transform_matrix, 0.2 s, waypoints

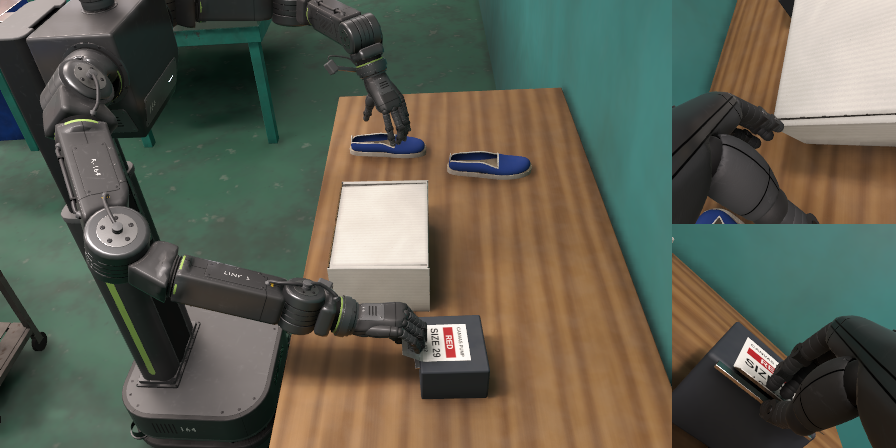R 642 -450 88, 50 3 -86, 86 6 50, 8, tips 13 29 105, 18 49 106, 4 51 105, -11 50 102, -23 52 92. L 573 22 204, -10 12 -99, -64 76 16, 81, tips 13 11 103, 17 -89 104, 4 -90 105, -11 -90 102, -24 -88 86. Base. Camera 667 -1110 895, -15 76 -64, 99 10 -10
right matrix: -0.065 0.863 0.501 0.642 0.998 0.057 0.031 -0.450 -0.002 0.502 -0.865 0.088; gripper: 0.008; thumb: 0.013 0.029 0.105; index: 0.018 0.049 0.106; middle: 0.004 0.051 0.105; ring: -0.011 0.050 0.102; little: -0.023 0.052 0.092
left matrix: -0.765 -0.636 -0.102 0.573 -0.644 0.756 0.119 0.022 0.001 0.157 -0.988 0.204; gripper: 0.081; thumb: 0.013 0.011 0.103; index: 0.017 -0.089 0.104; middle: 0.004 -0.090 0.105; ring: -0.011 -0.090 0.102; little: -0.024 -0.088 0.086
base: 0.000 0.000 0.000

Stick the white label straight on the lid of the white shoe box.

right matrix: -0.065 0.844 0.533 0.641 0.998 0.054 0.036 -0.450 0.002 0.534 -0.846 0.095; gripper: 0.000; thumb: 0.013 0.034 0.105; index: 0.018 0.043 0.106; middle: 0.004 0.046 0.105; ring: -0.011 0.044 0.102; little: -0.023 0.047 0.092
left matrix: -0.765 -0.636 -0.103 0.573 -0.644 0.756 0.120 0.023 0.001 0.158 -0.987 0.204; thumb: 0.012 0.010 0.103; index: 0.017 -0.089 0.105; little: -0.023 -0.088 0.085
